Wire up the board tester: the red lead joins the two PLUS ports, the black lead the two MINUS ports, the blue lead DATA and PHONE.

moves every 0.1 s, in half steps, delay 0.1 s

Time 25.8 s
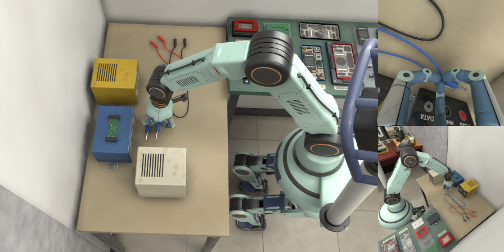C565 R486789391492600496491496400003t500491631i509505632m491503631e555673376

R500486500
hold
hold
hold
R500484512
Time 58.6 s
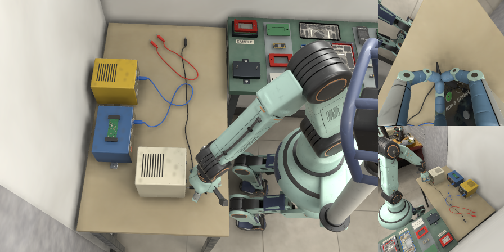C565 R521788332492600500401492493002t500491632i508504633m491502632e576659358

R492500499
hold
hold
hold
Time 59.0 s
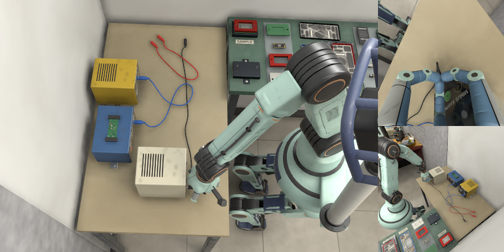C565 R520788332492600500401492493002t500491632i508504633m491502632e575660357

R500498500499504510500
R500498500499508520500
R502498498497508523500
R495500497497508521500
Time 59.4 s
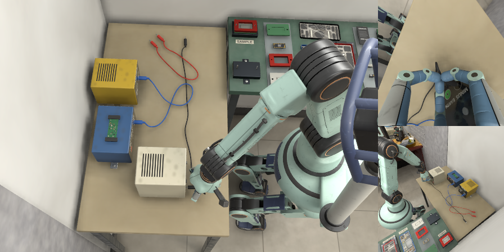C565 R519787332482598500402482497002t500491632i509504633m491502632e578659358

R465500493498508512500t500503498i493497495m507499496
R440498490501506506500i492497495
R464500491500506502500t500505497i491497494m508499495
R499500490498508502500m509502495
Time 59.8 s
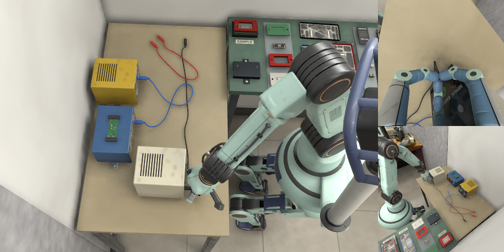C565 R514787331475597501403474502005t500488632i509500633m491499632e577659357

R512500496t500508496i489499493m510501494
Rt500507496m510499493
R504500499t500504497i491498495m507499495
Rt500503498i493498496m506500496
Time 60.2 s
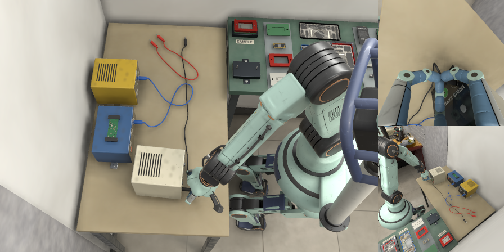C565 R515787330474597501404474505002t500491632i509503633m492502633e577659357

hold
R504500501i492497496m507499496
R506500501t500503497i491497495
Rt500502498i493497496m506499496
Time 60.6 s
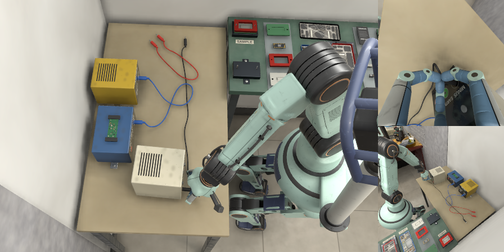C565 R515788330474597501404474505002t500492632i509504633m491503633e577659357

hold
R504500499t500502499
hold
Rm507498496
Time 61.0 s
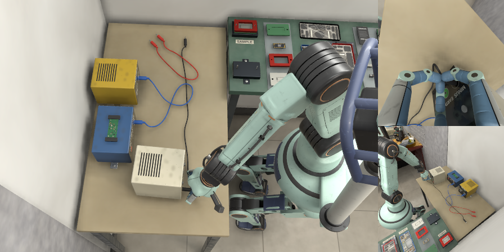C565 R515788330474597501404474505002t500493632i509505633m491504633e577659357

Rt500501499m506498496
R500500502t500498500i497499497m503500497
R498500502t500492501i504503499m496504499
R498500500t500488501i508505499m492506499
Ri509506500m492507500
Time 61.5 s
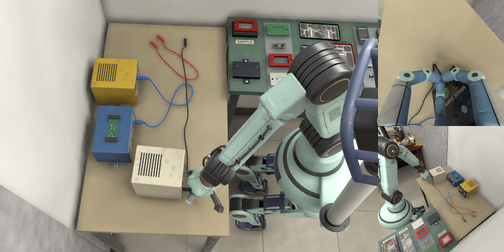C565 R515788330474597501403474505004t500490632i509505633m490504633e577659357

hold
Ri503502500m497502500
R502494502m499500500
R508478501
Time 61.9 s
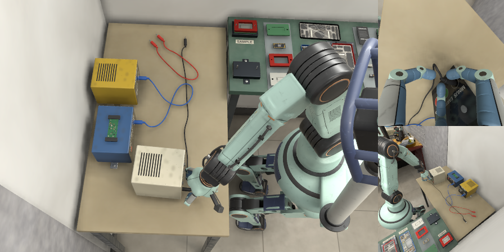C565 R515788330474597501404474505024t500480633i518510633m483510633e577659357

R513462508500502498500
R517452536500506498500
R520454566500510498500
R518472596497514496500
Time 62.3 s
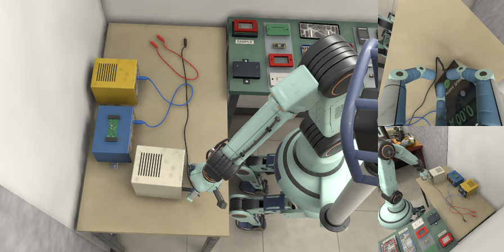C565 R518780333475597501403475507024t500480633i518510632m482510632e585656361

R512490615497516494500
R508498626497518494500
R506500628497518494500
R500502629499518494500
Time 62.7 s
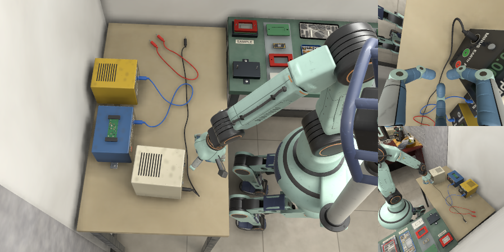C565 R521776356478598501404478519024t500480633i518510632m482510632e595653365

R490502627499520494500
R478504628499520494500
R467504624501520494500
R459504623501520494500
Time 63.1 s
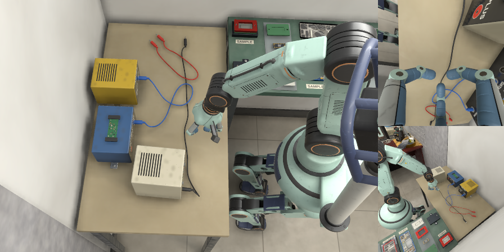C565 R520777383482598500407483532024t500480633i517510632m482510632e591654366

R453502622501518494500
R453504620501518494500
R453504620499520494500
R451504620499520492500
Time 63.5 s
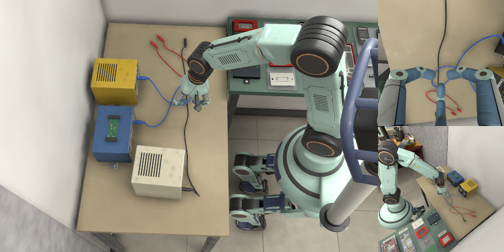C565 R511777410487599502412487545024t500480633i517510632m482510632e577660375

R451504620499518492500
R453504620501518494500
R454504616501520496500
R452502618499520496500
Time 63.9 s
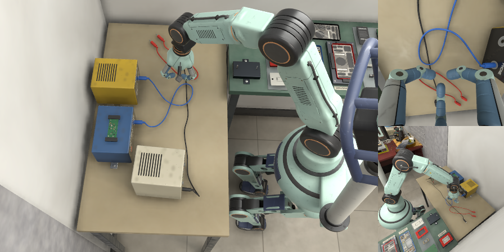C565 R501777436492600501418493557024t500480633i517510632m482510632e564670389

R452504618499518494500
R457504609499516494500
R461502594501516496500
R465500582502514498500
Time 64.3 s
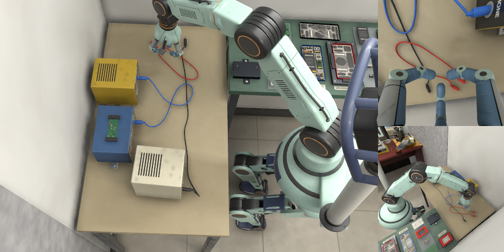C565 R492778461497600500427498568024t500480633i517510632m482510632e553687405

R470502571500510498500
R478502556500508498500
R483500539502506500500
R491498520
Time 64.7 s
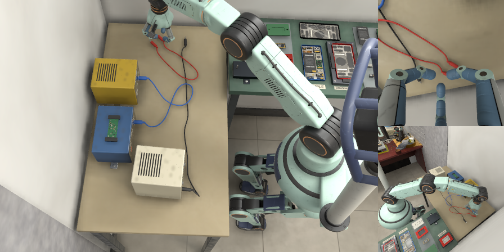C565 R486778477500600499433501574024t500480633i517510632m482510632e548705417

hold
R500500500500500500500
hold
hold
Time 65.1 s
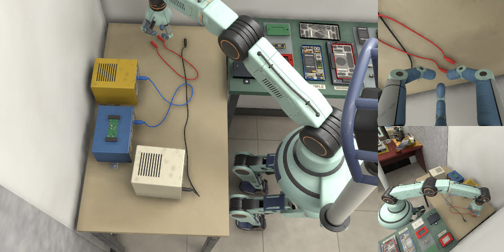C565 R485778479500600500434500575024t500480633i517510632m482510632e547709419

R495516497504500499500
R491534491508500497500
R486548488510500497500
R486556488510502497500
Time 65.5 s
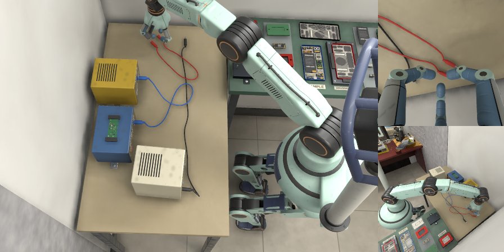C565 R483783478501600503434498575024t500480633i517510632m482510632e546709418

R489554492508502499500
R493548497506500499500
R498538498
R500528498t500505500i495497500m505497500
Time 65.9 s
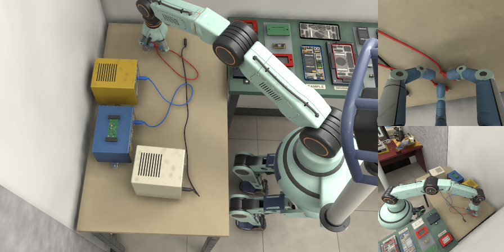C565 R482794477503600508434496575024t500480633i517510632m482510632e543712416

R500518498i491495500m509495500
R500510500t500505500i496498500m504498500
Rt500504500i496497500m505498500
Rt500504500i501500500m500501500
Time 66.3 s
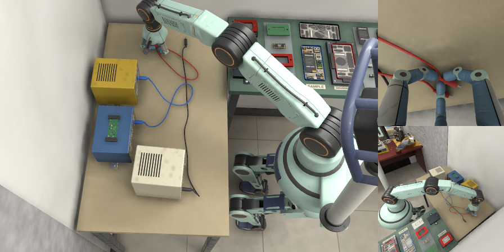C565 R481797477503600509434495575013t500485633i512507633m488507633e543713416

Rt500502500i499500500m501500500
Rt500502498i495498497m505497497
Rt500504497i492495495m509495495
Rt500505496i490494494m511494493
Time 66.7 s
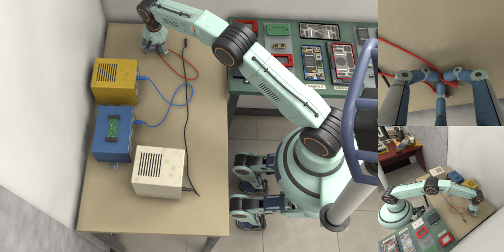C565 R481797477503600509434495575009t500488632i512507632m489506633e543713416

R500500500t500505497i491495495
R500498500t500503499i493497497m507498496
Rt500501500i496499498m504499498
Ri496499499m503500499
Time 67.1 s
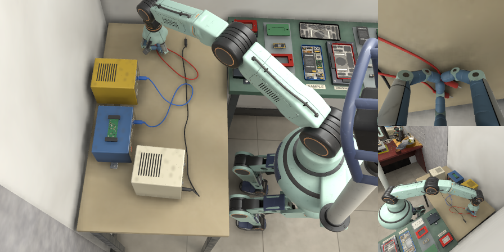C565 R482797477503600509434496575003t500491631i509504631m492503631e543713416

Rm504500499
hold
R500498500
R500494500
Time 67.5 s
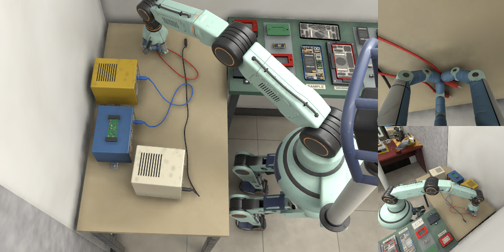C565 R482797477503600509434496575003t500491631i509504632m491503632e543713416

R500488500
R500484500
R500480500m505499498
R500474500
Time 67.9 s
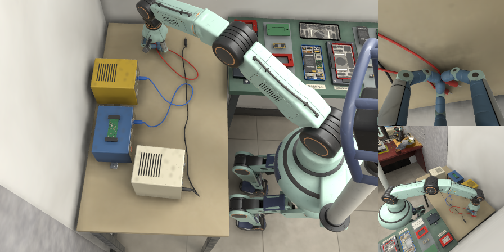C565 R481794477503600509434495575003t500491631i509504632m491503632e543712416

R500472500
R500472500i495499497
R500474500t500501500
R500484500
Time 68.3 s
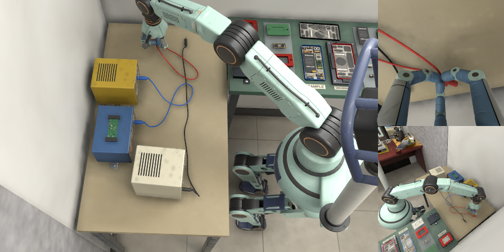C565 R482788477503600509434495575003t500491631i510504632m492503632e544710415

hold
hold
R505484489t500501499
R510466472
